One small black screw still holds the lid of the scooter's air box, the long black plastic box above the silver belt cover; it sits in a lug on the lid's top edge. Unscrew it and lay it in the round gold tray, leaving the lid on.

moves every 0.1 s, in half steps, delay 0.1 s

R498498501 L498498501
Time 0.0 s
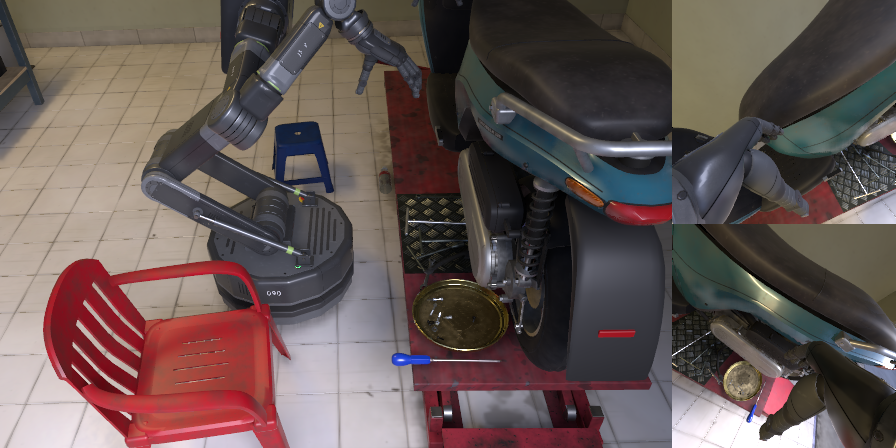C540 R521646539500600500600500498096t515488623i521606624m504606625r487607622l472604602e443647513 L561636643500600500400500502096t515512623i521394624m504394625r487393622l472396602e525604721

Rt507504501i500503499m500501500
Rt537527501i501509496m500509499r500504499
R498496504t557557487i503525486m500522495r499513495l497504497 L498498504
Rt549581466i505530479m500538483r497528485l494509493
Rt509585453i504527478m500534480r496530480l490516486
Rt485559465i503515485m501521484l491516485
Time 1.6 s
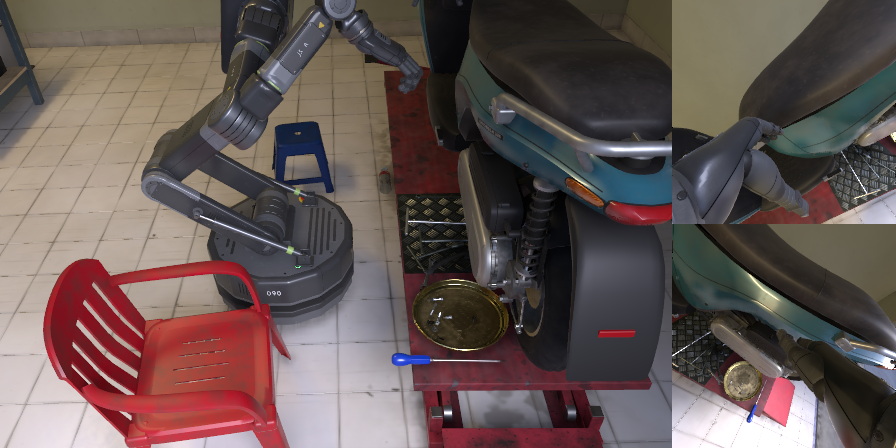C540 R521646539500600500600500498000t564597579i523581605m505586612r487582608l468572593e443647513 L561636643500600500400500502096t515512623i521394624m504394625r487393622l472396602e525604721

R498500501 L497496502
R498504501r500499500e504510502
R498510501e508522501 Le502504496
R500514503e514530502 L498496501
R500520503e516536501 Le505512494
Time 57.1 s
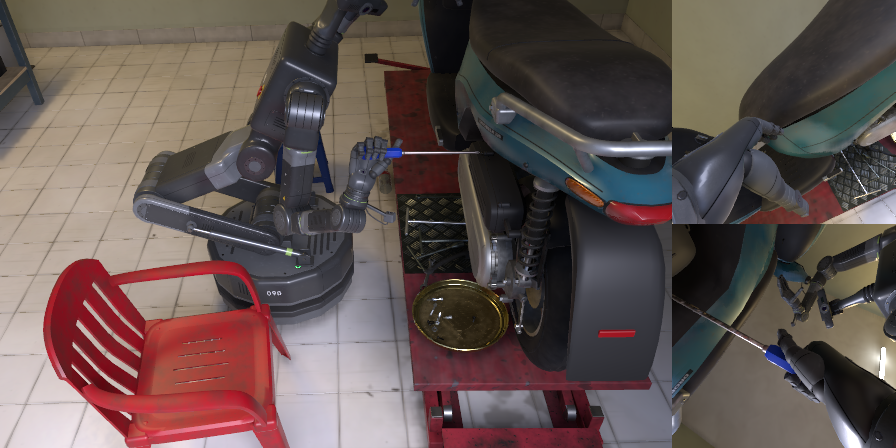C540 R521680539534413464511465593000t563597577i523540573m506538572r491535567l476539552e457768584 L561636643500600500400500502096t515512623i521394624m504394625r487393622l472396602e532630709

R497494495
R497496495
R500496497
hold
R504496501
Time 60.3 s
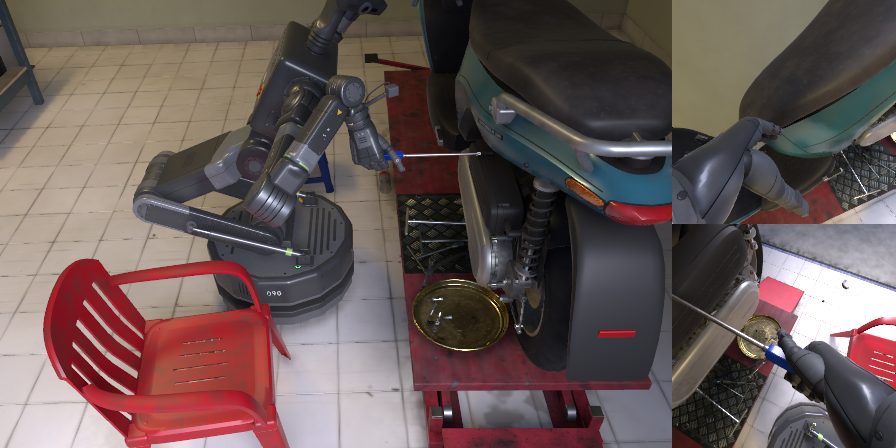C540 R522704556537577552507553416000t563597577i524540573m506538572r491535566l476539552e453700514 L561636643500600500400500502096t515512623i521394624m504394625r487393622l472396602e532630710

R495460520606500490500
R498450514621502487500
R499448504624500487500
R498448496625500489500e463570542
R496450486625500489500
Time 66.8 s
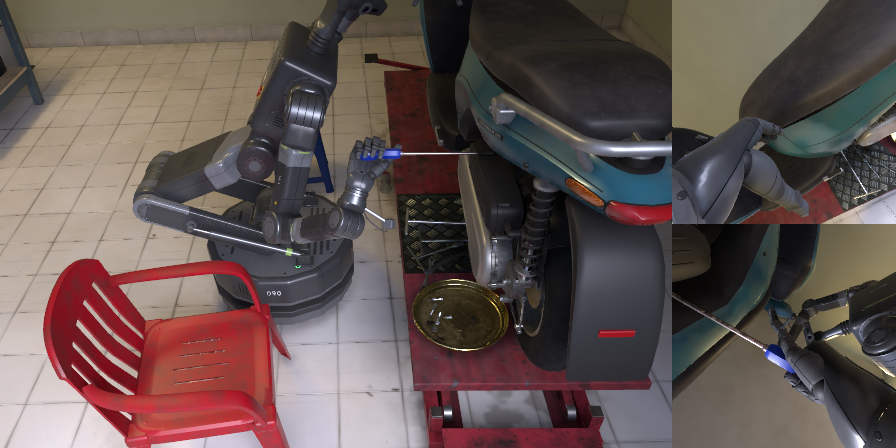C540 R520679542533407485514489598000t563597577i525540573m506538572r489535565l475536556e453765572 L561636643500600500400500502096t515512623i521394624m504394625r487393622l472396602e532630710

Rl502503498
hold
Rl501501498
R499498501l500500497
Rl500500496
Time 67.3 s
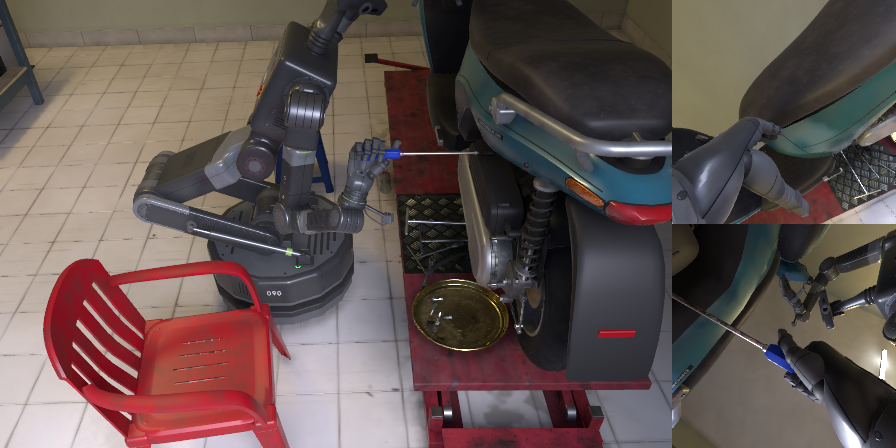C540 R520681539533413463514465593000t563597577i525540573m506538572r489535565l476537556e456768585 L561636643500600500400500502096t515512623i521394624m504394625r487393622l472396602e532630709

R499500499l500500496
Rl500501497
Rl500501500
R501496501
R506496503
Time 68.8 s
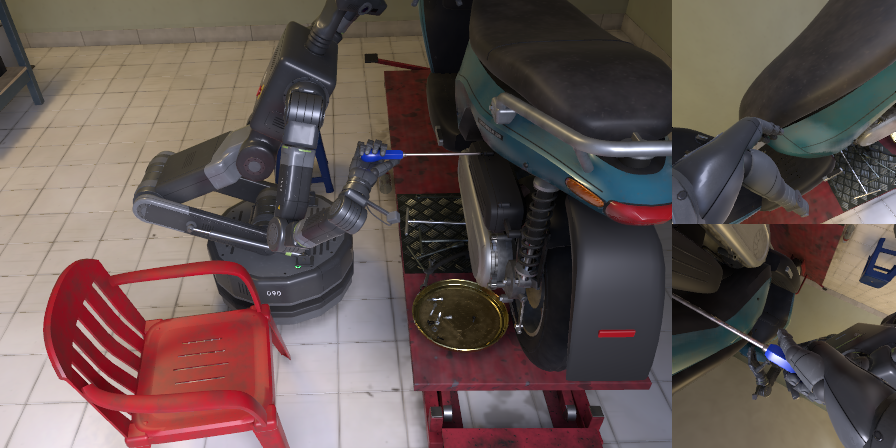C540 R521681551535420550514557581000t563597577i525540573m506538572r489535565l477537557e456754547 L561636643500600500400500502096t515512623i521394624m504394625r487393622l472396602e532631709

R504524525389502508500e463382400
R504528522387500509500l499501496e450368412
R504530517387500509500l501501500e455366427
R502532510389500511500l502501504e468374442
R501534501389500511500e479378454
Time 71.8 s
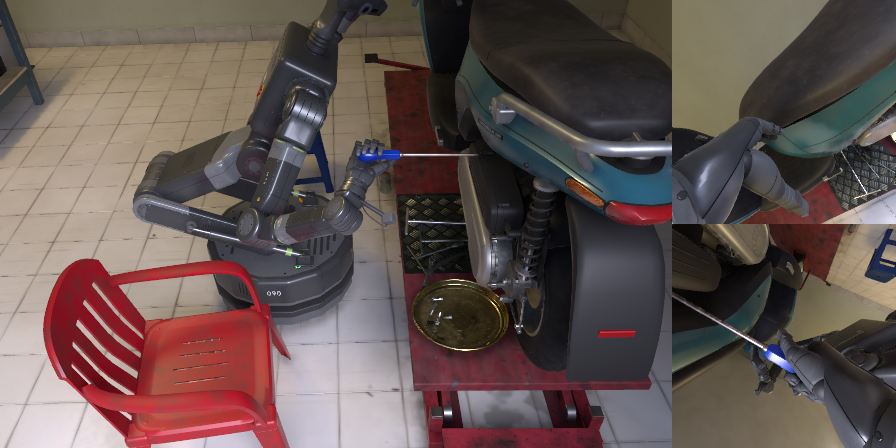C540 R520680548535411530515537592000t563597577i525541573m506538572r489535565l476537556e439745545 L561636643500600500400500502096t515512623i521394624m504394625r487393622l472396602e532631709

R495504463624500487500l500501498e598604711
R496506472594498490500l500501497e567558665
R494504486549500496500l500501496e532522587
R496500496513500498500
Rl501501498
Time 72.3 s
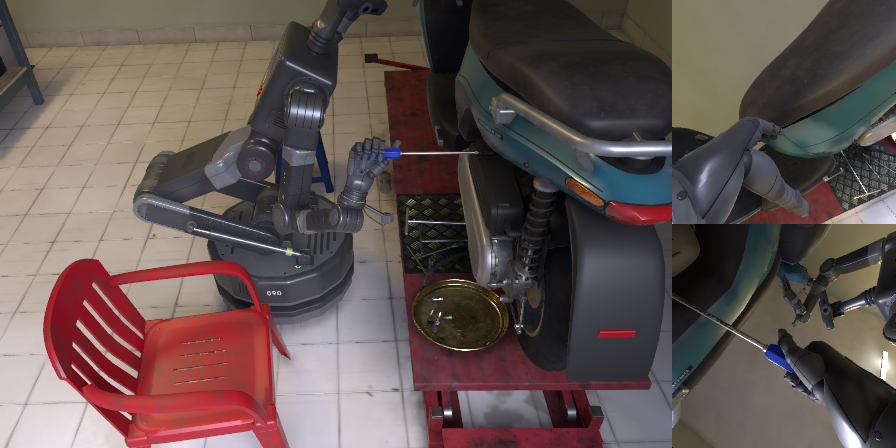C540 R519681539533414462515465593000t563597577i525541573m506538572r489535565l476537552e456768586 L561636643500600500400500502096t515512623i521394624m504394625r487393622l472396602e532630709

Rl501501500
hold
hold
R500496503
R503496503
R506496503l499498504
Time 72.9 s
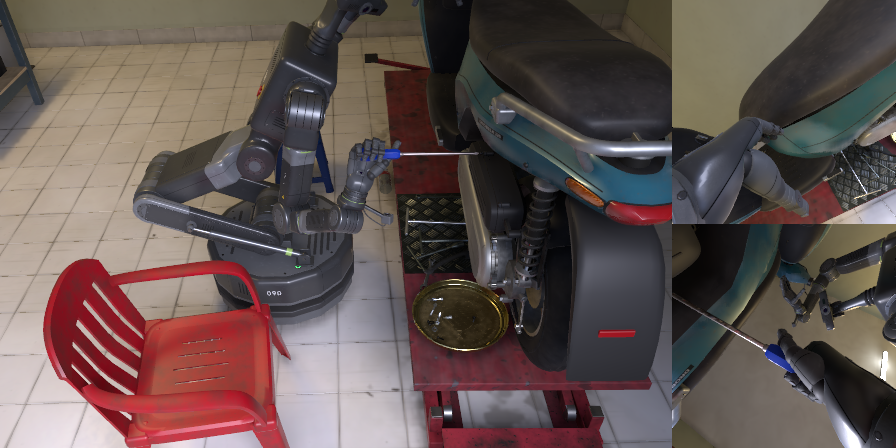C540 R519681539533413463515466593000t563597577i525541573m506538572r489535565l477538552e456768585 L561636643500600500400500502096t515512623i521394624m504394625r487393622l472396602e532630709

R509498502l498498506
R510496504492500500500l498499506
R506492514456500504500l499500504
R506488527418502507500l500501500
R505492534397502507500l502502496
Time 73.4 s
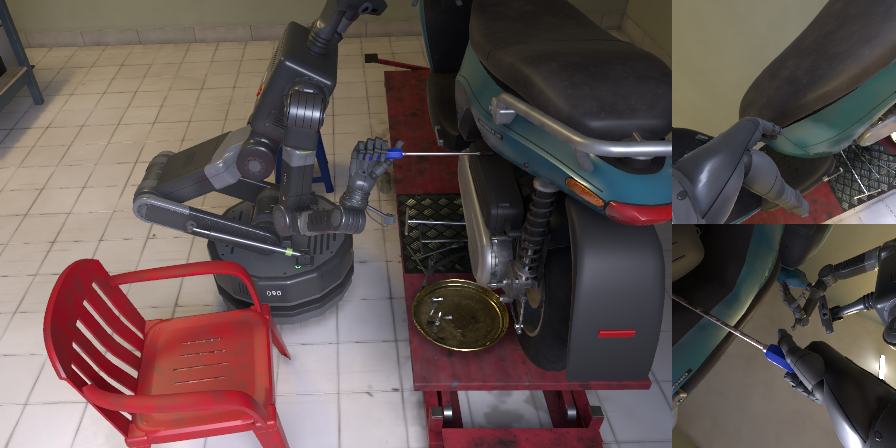C540 R521680541534408478515482597000t563597577i525540573m506538572r489535565l475536559e456766574 L561635643500600500400500502096t515512623i521394624m504394625r487393622l472396602e532630709

R505496537389500508500e496442349
R505502537389500508500l501500497e498430358
R505508537389500508500l500500496e500420368
R505516534390500509500l500501495e499414384
R506520529389500508500e493406394
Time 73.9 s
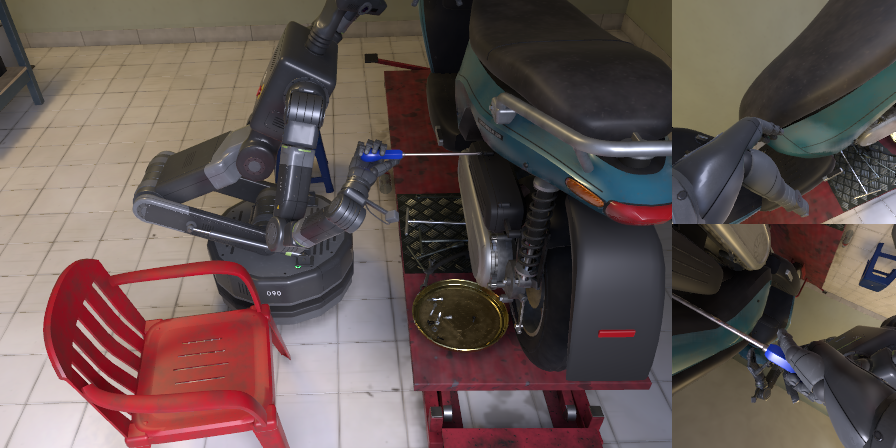C540 R521681552535422551515559580000t563597577i525540573m506538572r489535565l476536555e456753547 L561636643500600500400500502096t515512623i521394624m504394625r487393622l472396602e532631710

R506524524387500509500l500502498e470386401
R504528520390500509500l501502501e454374413
R502532513389500511500e449364428
R503534505390500509500l500499504e463370443
R501534499387500509500l499498505e476376455
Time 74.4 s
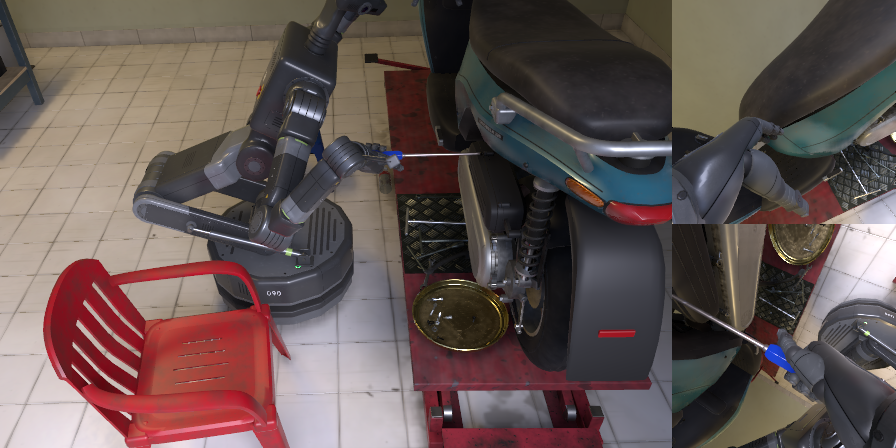C540 R521691559537493593513599502000t563597577i525540573m506538572r489535565l477538552e450727525 L561636643500600500400500502096t515512623i521394624m504394625r487393622l472396602e532631710

R501534493389500511500l499499506e491388462
R502530486389500511500l499499505e501390469
R502524483400500510500l500501502e513406474
R502512489434500505500l500501498e516438485
R503504494470500503500
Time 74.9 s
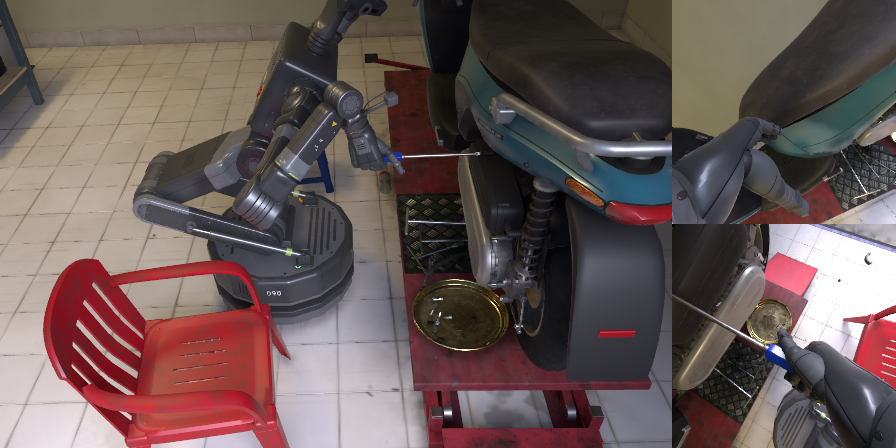C540 R521702555536569562511563423000t563597578i525540573m506538572r489535565l475536559e447701516 L561636643500600500400500502096t515512623i521394624m504394625r487393622l472396602e532631709

Rl501501496
Rl501502494
Rl502502494
R497496503l501502495
R490496502
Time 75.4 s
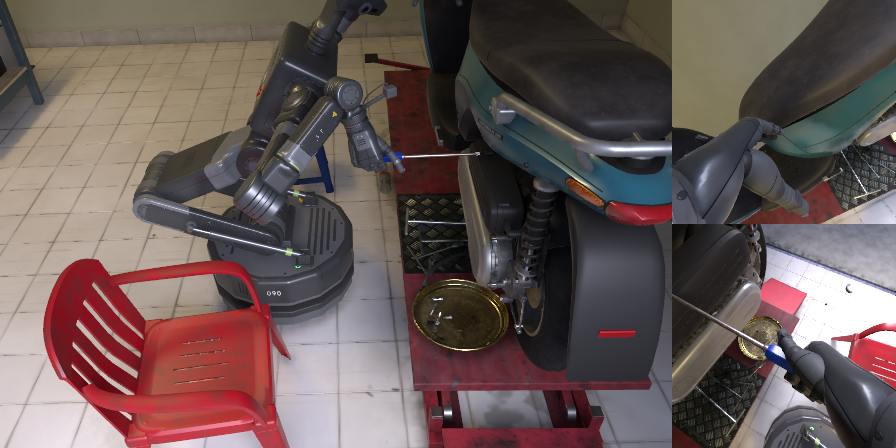C540 R521703554536577553511553416000t563597578i525540573m506538572r489535564l477537552e448698515 L561636643500600500400500502096t515512623i521394624m504394625r487393622l472396602e532631709

R488490508528500498500l500500502e464508513
R490478518575500494500e442524529
R495464520610500491500e438538536
R499456516623500489500e448548537
R500454506625500489500e458558538
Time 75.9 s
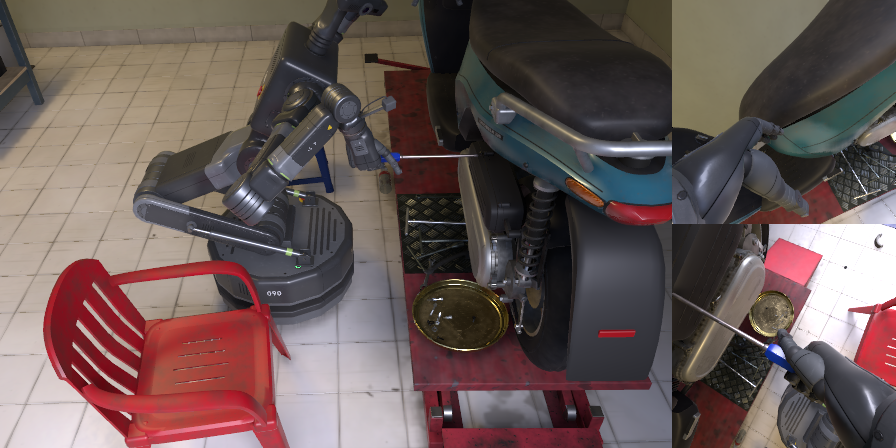C540 R520699558536550579511581443000t563597577i525541573m506538572r489535565l477538552e439702519 L561636643500600500400500502096t515512623i521394624m504394625r487393622l472396602e532631709

R499454499627500487500l499499503e467564540
R497456489624500487500l498499505
R496460480624502487500l498499505e484582548
R496466475620502489500l499500504e508618560
R496474472611500489500l500501500e541656580
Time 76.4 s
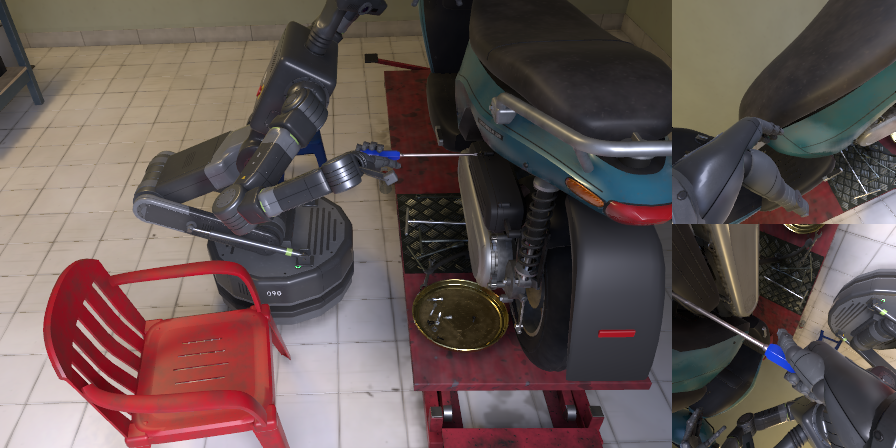C540 R520685557536456582514590542000t563597577i525541573m506538572r489535565l475536557e431718528 L561636643500600500400500502096t515512623i521394624m504394625r487393622l472396602e532630710

R496480472608498490500l502502496e579686613
R497486468613498488500e605690653
R497492465618500488500l501500497e614664685
R494500462623500489500l500500497e605622706
R492504466608498490500e582574688
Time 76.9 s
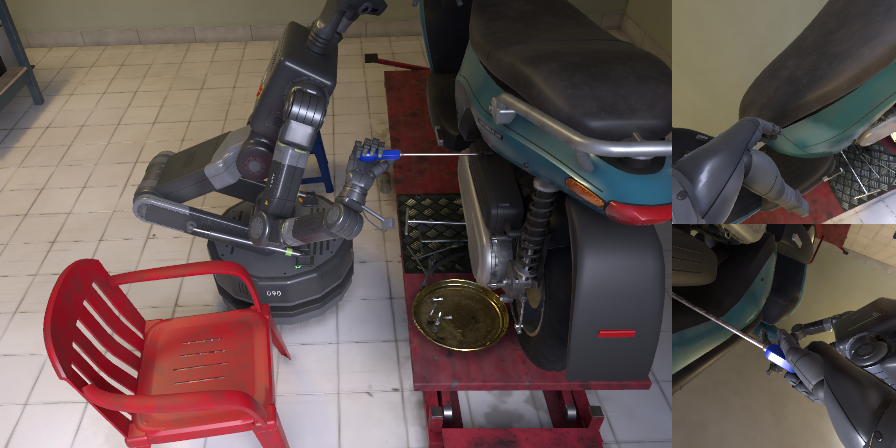C540 R520679545534407509515516598000t563597577i525541573m506538572r489535565l476537555e447758560 L561636643500600500400500502096t515512623i521394624m504394625r487393622l472396602e532631710

R495504479569498492500e546534619
Re517510547
Rl501501500
hold
hold
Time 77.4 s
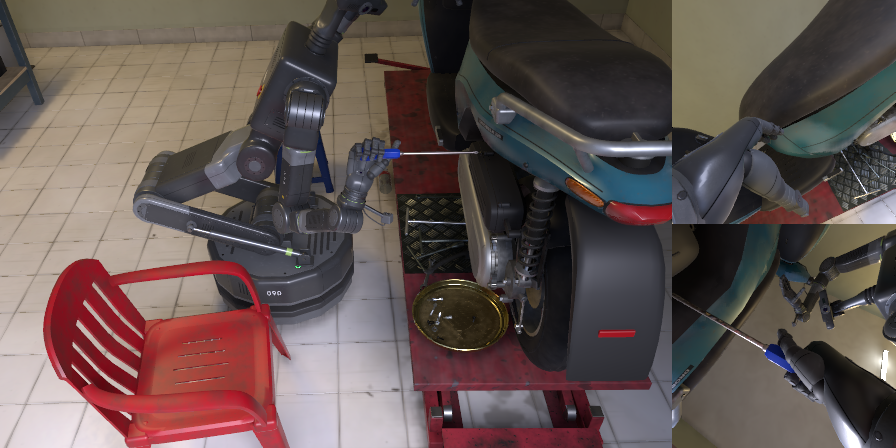C540 R519681539533413462514465593000t563597577i525541573m506538572r489535565l476537553e456768585 L561636643500600500400500502096t515512623i521394624m504394625r487393622l472396602e532630709

R499498501
R497500500
hold
hold
R501498501
R504498501
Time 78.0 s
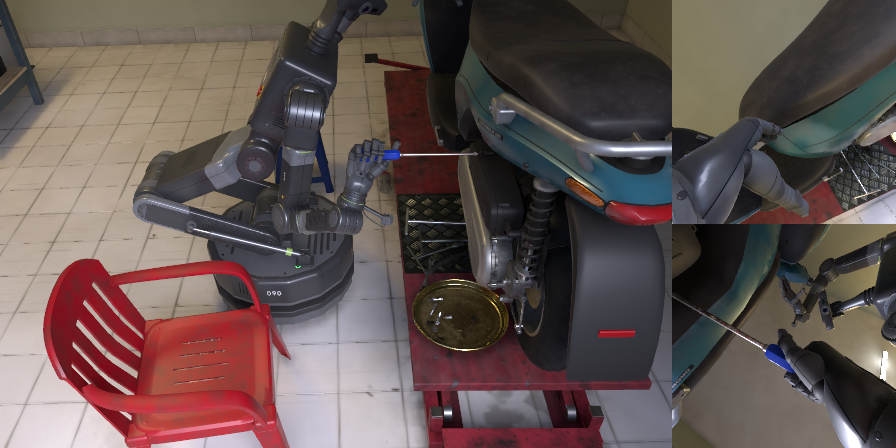C540 R519681538533413463514466593000t563597577i525541573m506538572r489535565l477538553e455768585 L561636643500600500400500502096t515512623i521394624m504394625r487393622l472396602e532630709

R508498500
R510496501
R508492509472500502500
R504488522432502507500
R505488531401502508500
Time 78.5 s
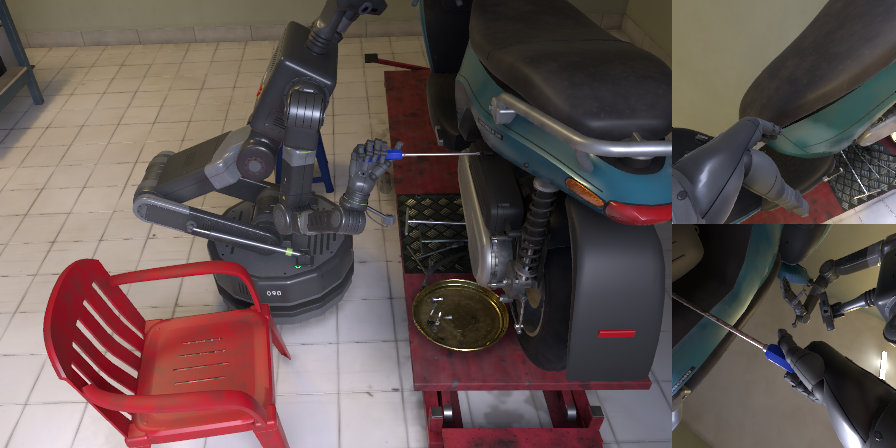C540 R521681539533412467514470594000t563597577i525541573m506538572r489535565l477538553e456767583 L561636643500600500400500502096t515512623i521394624m504394625r487393622l472396602e532630709

R505490537391500508500e495448346
R506496538389500508500e499434351
R505502537387502509500e498424364
R505510534390502509500e496416378
R505516534390502509500e492406389
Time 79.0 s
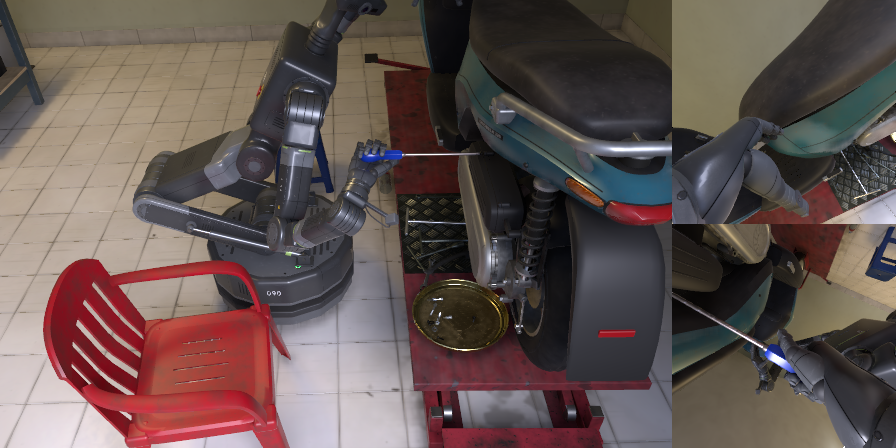C540 R521681550535418545515553584000t563597577i525541573m506538572r489535565l477537553e456755549 L561636643500600500400500502096t515512623i521394624m504394625r487393622l472396602e532631709

R504522528390500509500e477394399
R504526522387500509500e464378409
R502528515389500511500l499500502e453366423
R503532511389500511500l498500504e457366437
R503532505389500511500l498500505e467370449
